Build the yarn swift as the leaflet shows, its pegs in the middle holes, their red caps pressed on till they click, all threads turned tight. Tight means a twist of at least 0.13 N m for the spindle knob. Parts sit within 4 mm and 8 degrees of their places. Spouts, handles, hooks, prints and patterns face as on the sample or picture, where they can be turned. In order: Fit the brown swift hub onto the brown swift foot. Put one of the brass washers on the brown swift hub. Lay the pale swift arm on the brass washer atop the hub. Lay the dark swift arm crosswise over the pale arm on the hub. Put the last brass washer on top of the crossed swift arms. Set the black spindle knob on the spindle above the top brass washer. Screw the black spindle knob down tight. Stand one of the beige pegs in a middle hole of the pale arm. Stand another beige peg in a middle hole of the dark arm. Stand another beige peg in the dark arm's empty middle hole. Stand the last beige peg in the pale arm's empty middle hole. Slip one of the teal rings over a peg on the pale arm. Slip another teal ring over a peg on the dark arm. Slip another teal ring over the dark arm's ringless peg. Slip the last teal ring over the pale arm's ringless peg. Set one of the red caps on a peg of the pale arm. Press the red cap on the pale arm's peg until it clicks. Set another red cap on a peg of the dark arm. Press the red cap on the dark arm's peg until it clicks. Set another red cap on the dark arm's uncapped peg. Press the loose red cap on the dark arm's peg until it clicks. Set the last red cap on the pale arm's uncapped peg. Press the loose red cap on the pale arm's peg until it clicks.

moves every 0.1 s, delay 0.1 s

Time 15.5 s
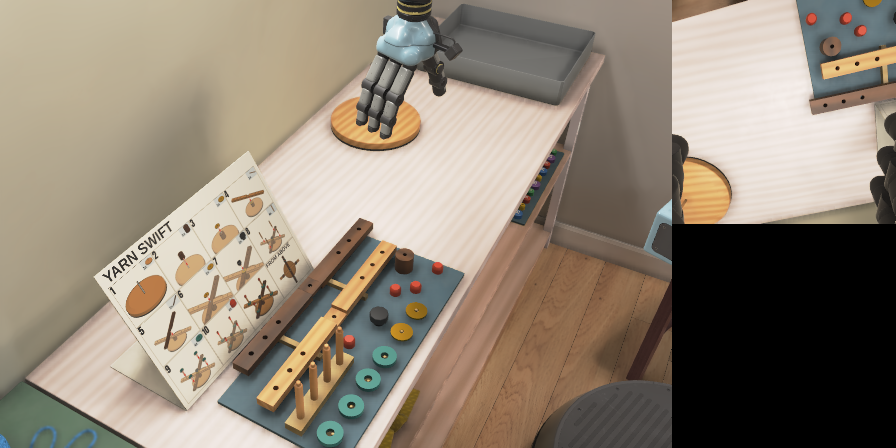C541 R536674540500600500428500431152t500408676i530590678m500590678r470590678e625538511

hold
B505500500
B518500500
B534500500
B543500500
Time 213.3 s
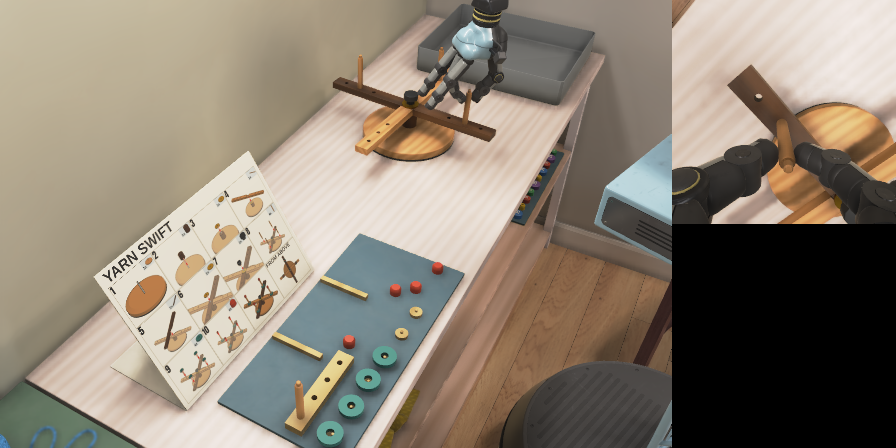C541 R579710608493600499403493477012t500483674i530606672m500518677r470604673e631547560

Rt500493501i500513490m500505501r500511492
R500498500i500511491m500501501
R500492500i500508493r500511491
R500483500i500505496
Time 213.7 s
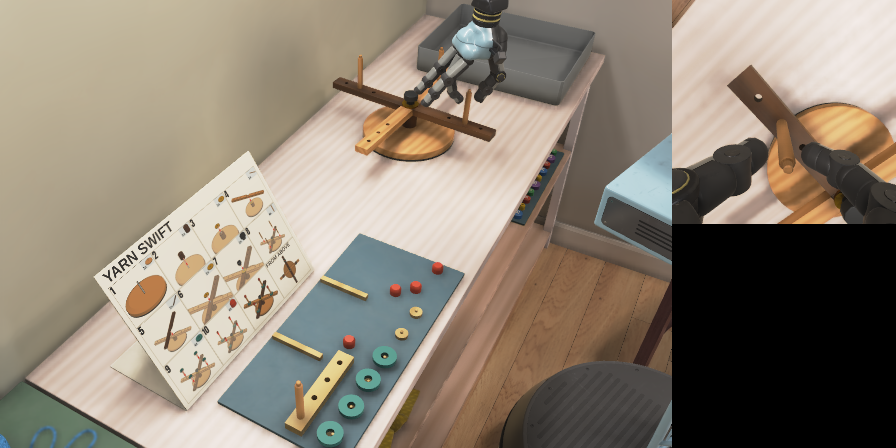C541 R579710608493600499403493477027t500474676i530619662m500525678r470614666e631547560

R499469499i500503497r500509492
R497460494r500505496
R491462481r500505496
R484473467
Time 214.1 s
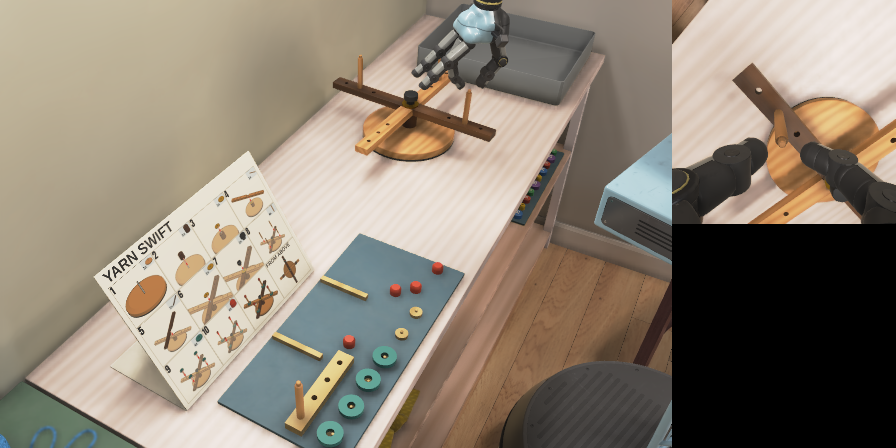C541 R578698607493600499403493476027t500474676i530624657m500524678r470621660e635541553

R478489457
R476500452
R476505449500500499500r500502498
R475504449
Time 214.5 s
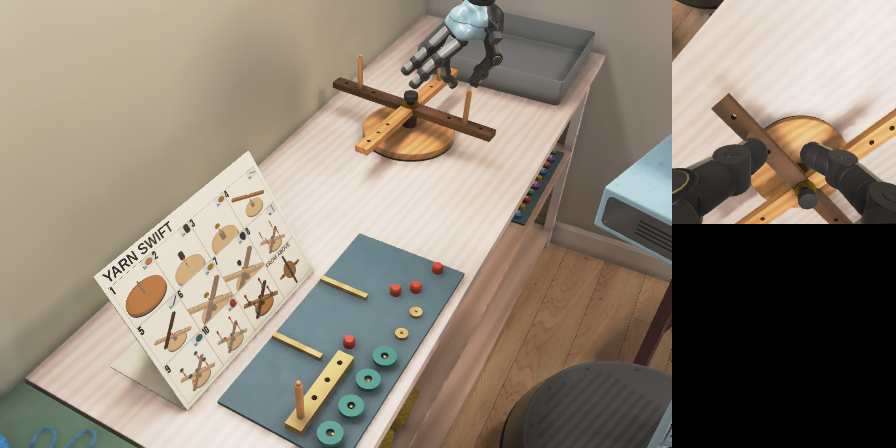C541 R570691590493600499403493477027t500474676i530624657m500524678r470623659e633535541

R475504448
R475505449499500499500
R476505449
R475505449
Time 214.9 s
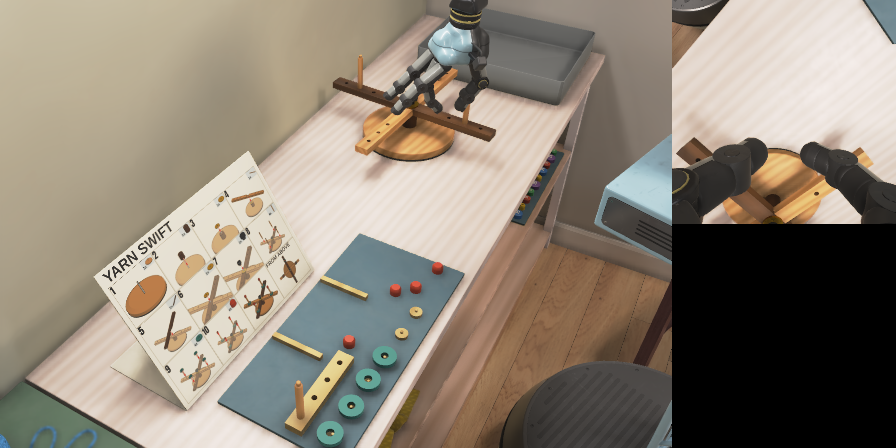C541 R559693568495600500403495477027t500474676i530624657m500524678r470623659e625533532

R475504449500499500500r500503497
R475504449
R475505449
R476505450500500499500
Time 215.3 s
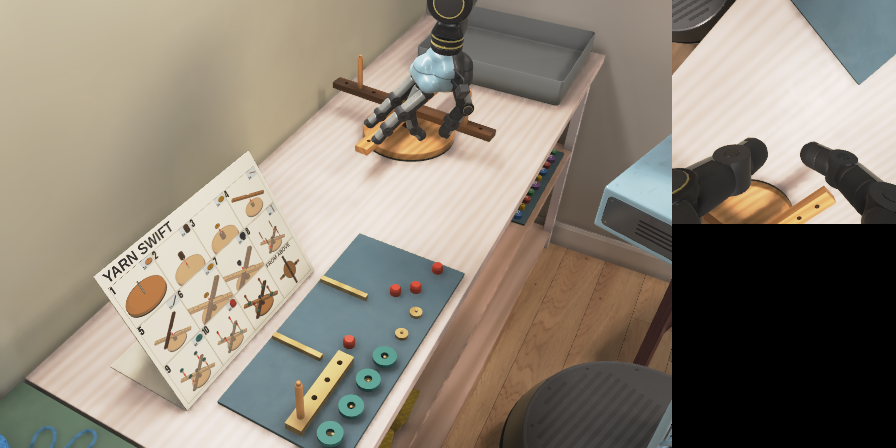C541 R549695546495600500403495476027t500474676i530624657m500524678r470623659e617533523

R476504450
R475504449
R475504449499500500500
R475504449
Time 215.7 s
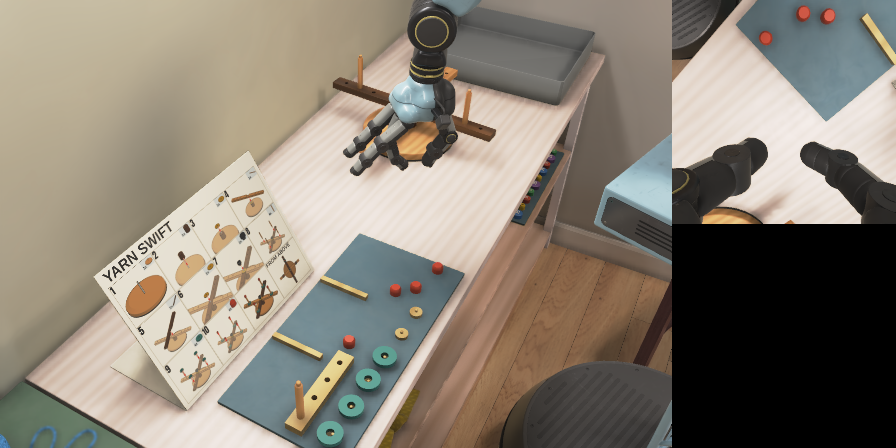C541 R538697524497600500403497476027t500474676i530624657m500524678r470622659e609535513

R475504449
R475504449500500500500
R476505449500500499500
R476505450
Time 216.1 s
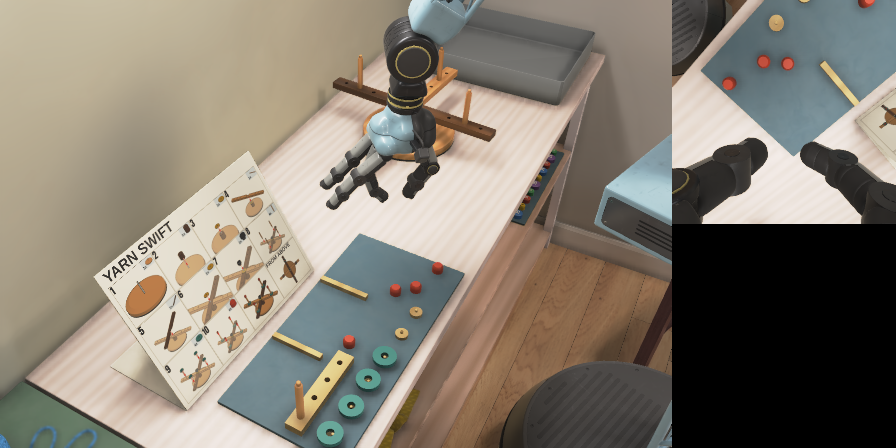C541 R528699502497600500403497477027t500474676i530624657m500524678r470622659e600538504

R476505450
R475504449
R475504449500500500500
R475504449
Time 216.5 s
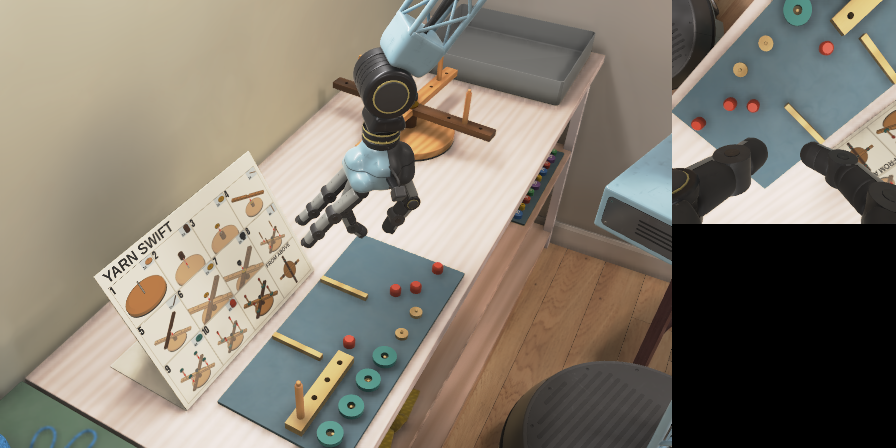C541 R517701480498600500403498477027t500474676i530624657m500524678r470622659e592543493

R476505450
R476504450499499500500
R475504450
R475504449500500499500
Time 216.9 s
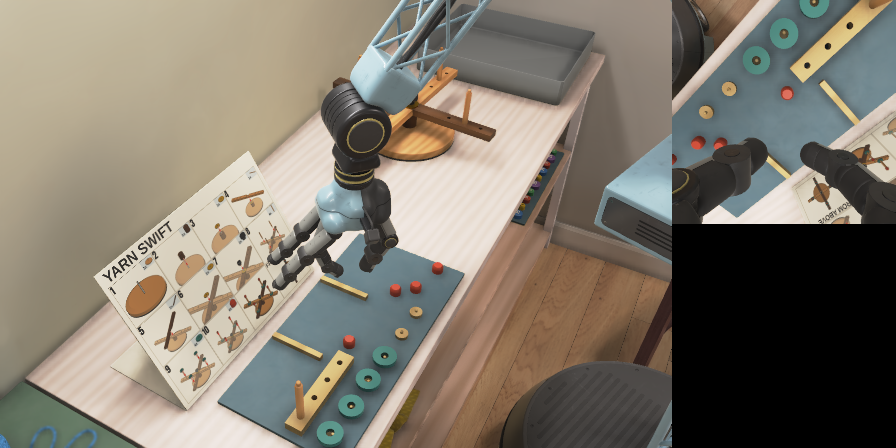C541 R507703458499600500403499476027t500474676i530624657m500524678r470622659e584550482

R476505449
R475505449
R475504450
R477506452
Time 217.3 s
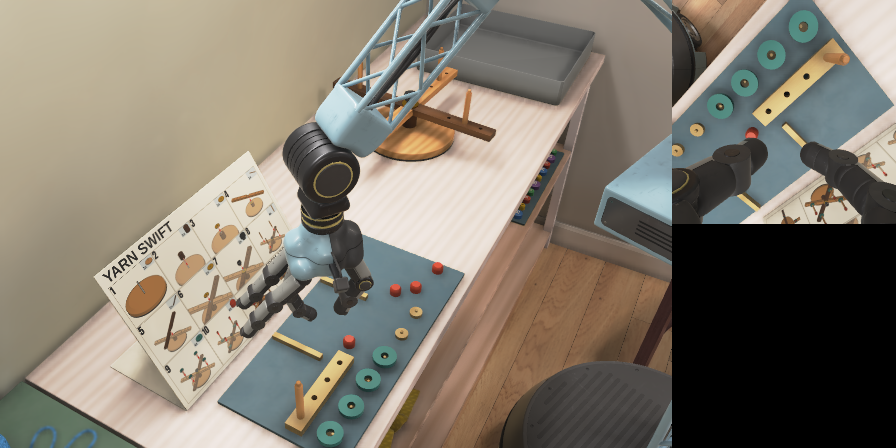C541 R496705436501600501403501476027t500474676i530624657m500524678r470622659e576559470

R480513458
R485519469
R492519483
R497514494
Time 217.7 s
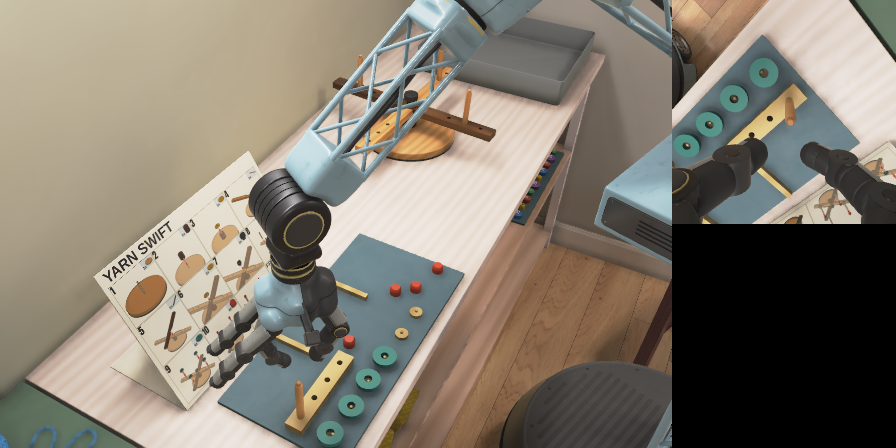C541 R488710418501600501403501476027t500474676i530624657m500524678r470622659e569570459

R500507500
hold
hold
hold
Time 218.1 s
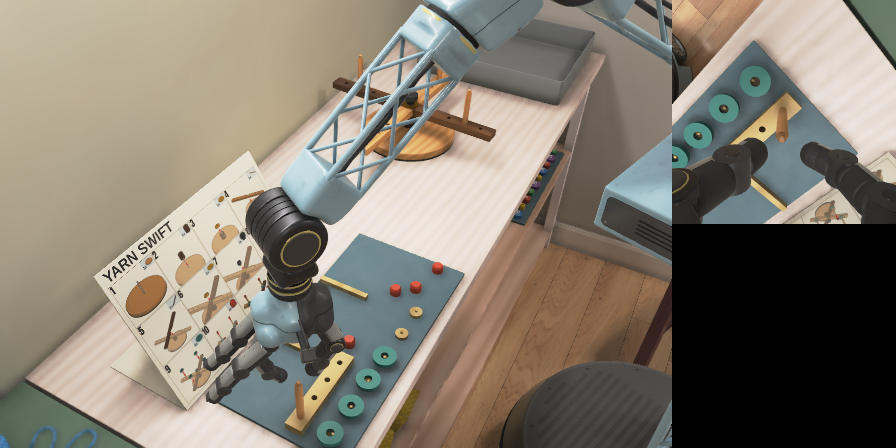C541 R487714417500600501403500476027t500474676i530624657m500524678r470622659e568573458

hold
R500504500
R501508500
R501513501
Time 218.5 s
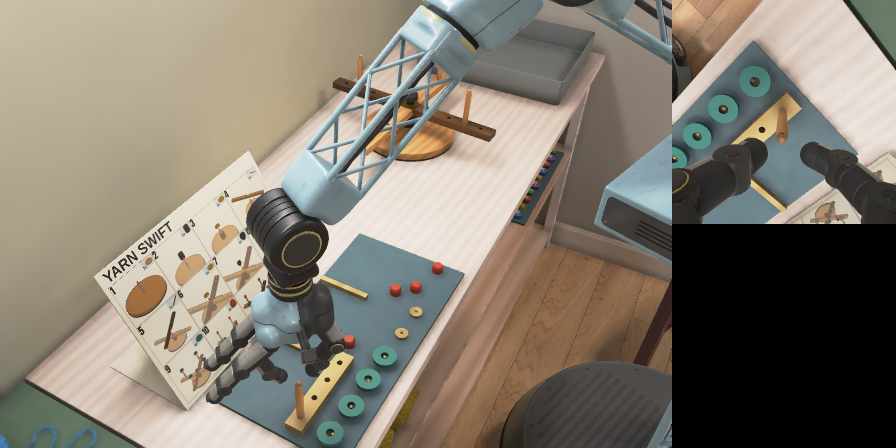C541 R487715417500600500403500476027t500474676i530624657m500524678r470622659e568573458

R500516501
R500518500
R500518500t500501500m500498500r500502498
R501514500t500505500m500494500
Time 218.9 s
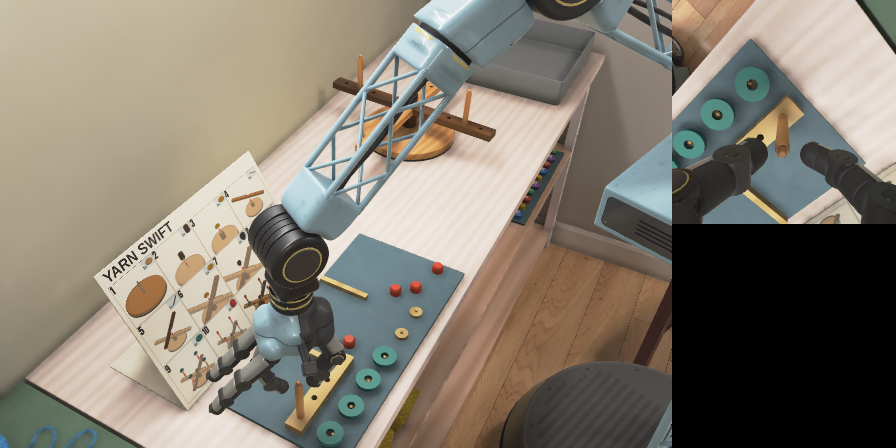C541 R487723417500600501403500476026t500474676i530624657m500524678r470622659e565577457

R501510500
R500505500m500494500r500503497
Rt500504500m500494500
Rt500504500m500494500
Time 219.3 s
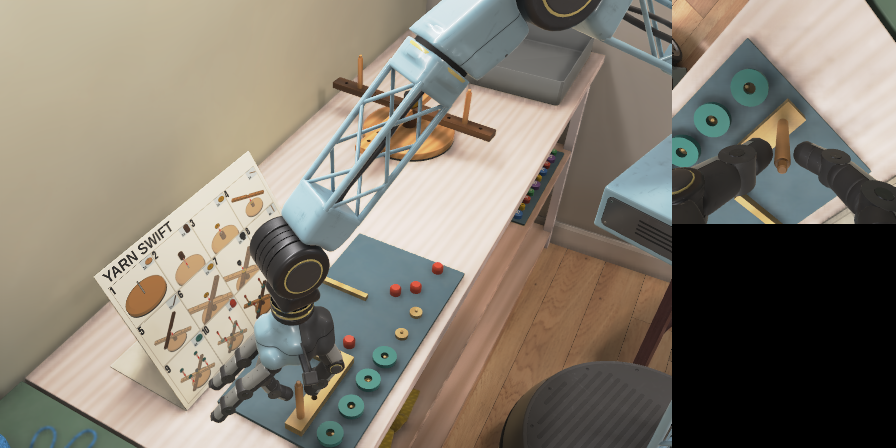C541 R487726416500600500403500476016t500479676i530624657m500518678r470621660e564580456

Rt500504500m500494499
Rt500501500m500497499
Rt500509496i500498502m500484493r500502498
Rt500519491i500495504m500470484r500499501
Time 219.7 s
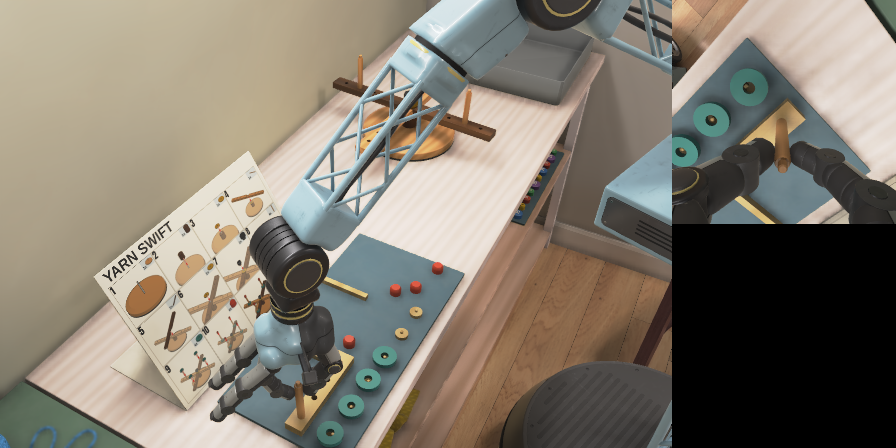C541 R487726417500600500403500476010t500481676i530624657m500514678r470621660e564580456

Rt500527486i500493506m500460475r500495504
R501499500i500492506m500461476r500493506
R501494501i500492506r500492506
R501485501t500525488i500492506r500493505
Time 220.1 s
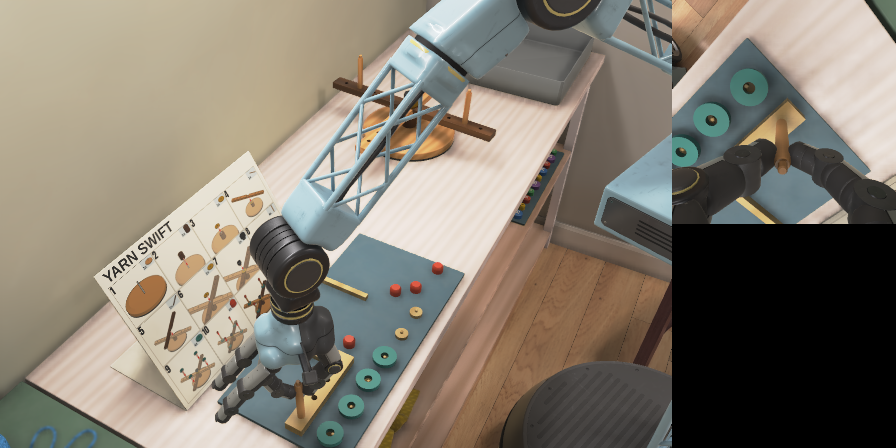C541 R487726417500600500403500476006t500483675i530617663m500512677r470615665e564580456

R501472504i500492505r500495503
R503463510i500492505
R506465525i500492505r500501499
R509474540i500492504
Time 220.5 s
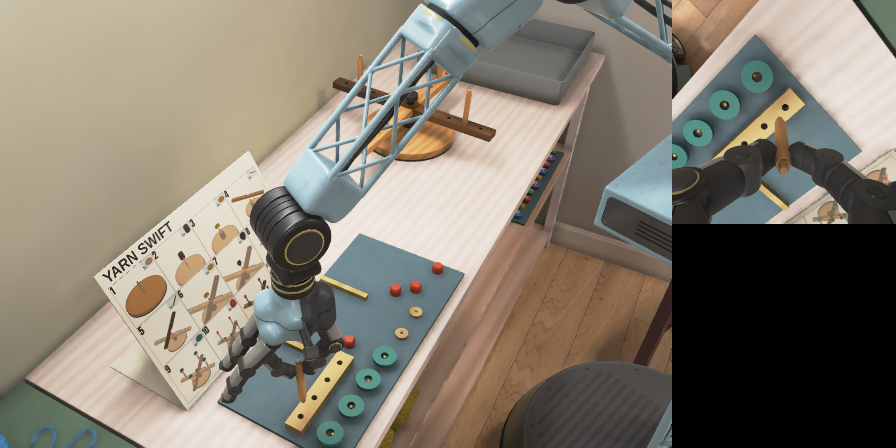C541 R488714420499600500403499476006t500483675i530607669m500512677r470604673e568573459

R510485550500500499500i500492504
R512492553i500493504
R512496554
R512496554i500495503
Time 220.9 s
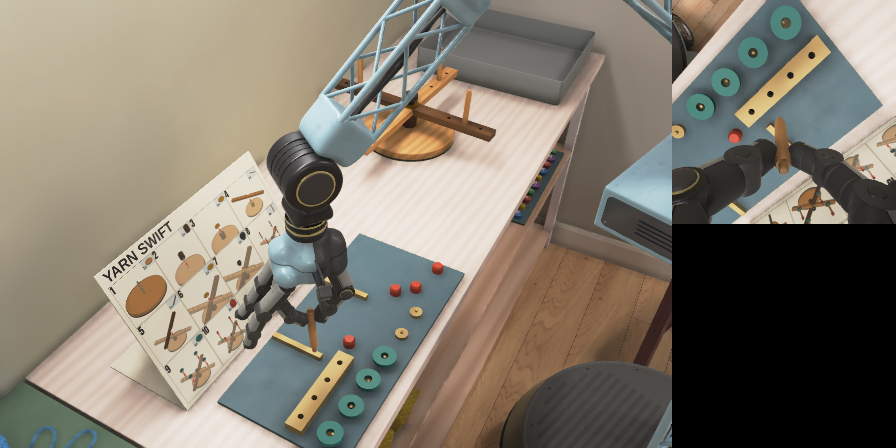C541 R492708441500600500403500476006t500483675i530599674m500512677r470603673e573563471

R512495554
R512495553
R512495554
R512496554
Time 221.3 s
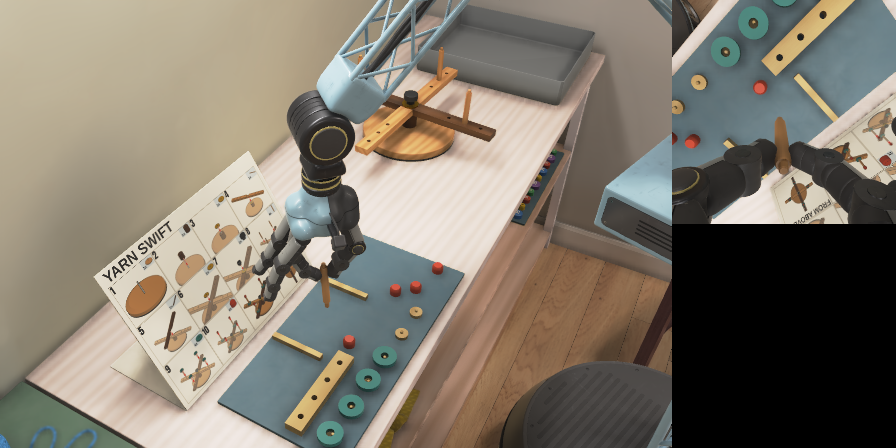C541 R497706464500600500403500476006t500483675i530595676m500512677r470603673e577556484

R512495554
R512495554
R512495554
R512495554
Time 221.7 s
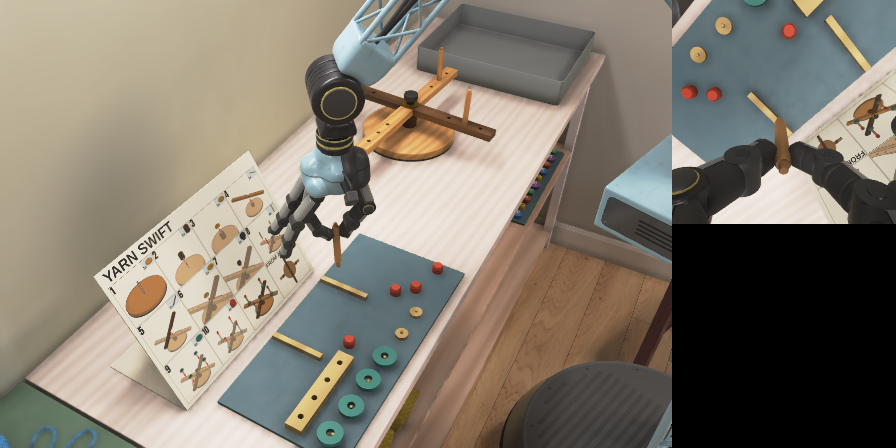C541 R502704487500600500403500476006t500483675i530595676m500512677r470603673e581552496

R512495553
R512496553
R512496554e511495522
R512495554
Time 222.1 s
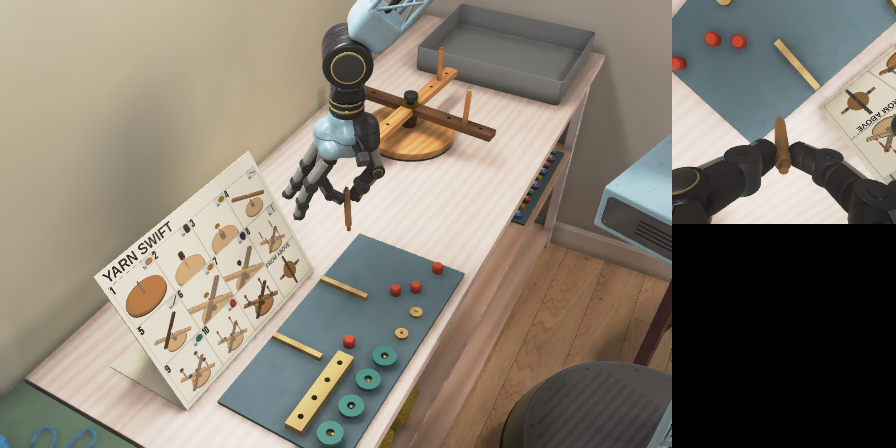C541 R507702510500600500403500476006t500483675i530595676m500512677r470603673e586549508

R512495554
R512495555
R512495555
R512495554
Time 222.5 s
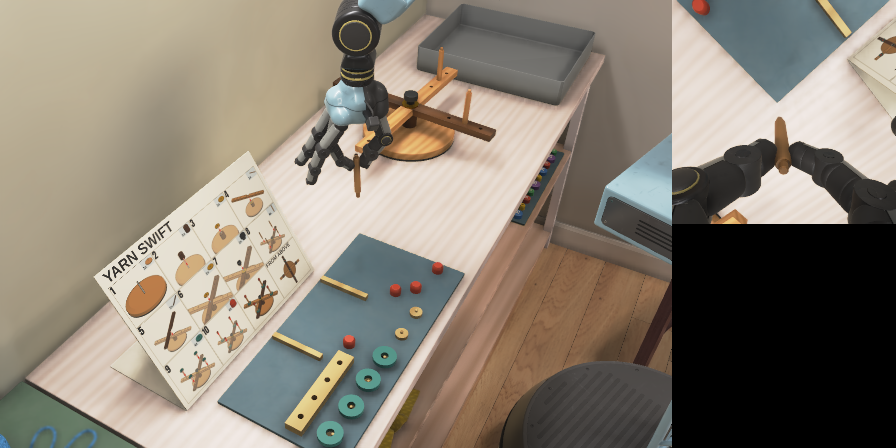C541 R512700534500600500403500476006t500483675i530595676m500512677r470603673e591548519

R513496553501500500500
R513496553
R512496554
R511495554
